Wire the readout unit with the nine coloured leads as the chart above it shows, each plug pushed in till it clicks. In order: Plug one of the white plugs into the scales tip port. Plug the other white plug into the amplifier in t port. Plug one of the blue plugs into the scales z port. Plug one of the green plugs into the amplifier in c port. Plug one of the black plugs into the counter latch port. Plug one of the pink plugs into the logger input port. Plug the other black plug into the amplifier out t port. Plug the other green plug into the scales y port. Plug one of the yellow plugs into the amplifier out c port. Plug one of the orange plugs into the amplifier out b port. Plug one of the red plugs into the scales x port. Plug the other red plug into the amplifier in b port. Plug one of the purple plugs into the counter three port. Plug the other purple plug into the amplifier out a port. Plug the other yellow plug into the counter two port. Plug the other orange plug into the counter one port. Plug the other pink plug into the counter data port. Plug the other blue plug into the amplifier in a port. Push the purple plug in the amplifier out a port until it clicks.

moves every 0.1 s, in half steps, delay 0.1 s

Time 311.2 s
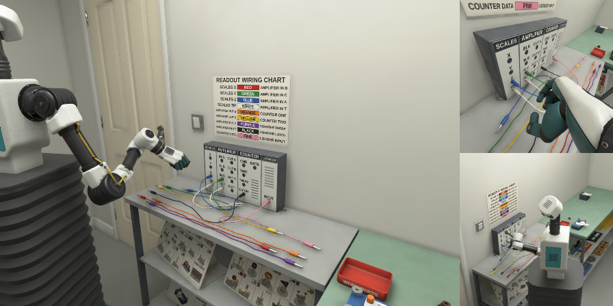C515 R438606564512588547597499477012t517528606i518566608m507544574r490540566l479539559e390594474

R443514522498440502500
R441516524498438502500
R441516524500438502500
R441516524500440502500
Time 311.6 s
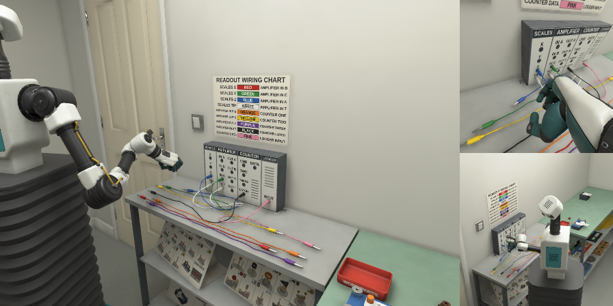C515 R426610568491588546598500519012t517528606i518566608m507544574r490540566l479539559e391592465

R443518524498442502500
R447530523498446502500
R455544519500454502500
R463564516500464502500
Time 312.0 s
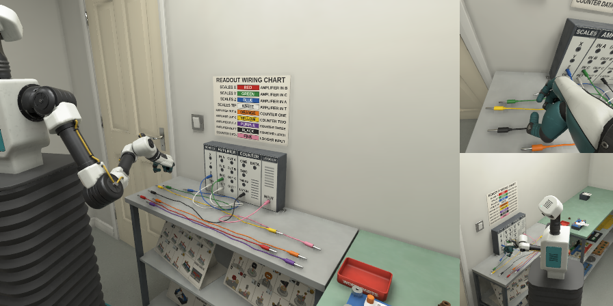C515 R414615572473588538583502556012t517528606i518566608m507544574r490540566l479539559e393590462

R469576512500470500500
R473586512500474500500
R477580510500476500500
R484552507
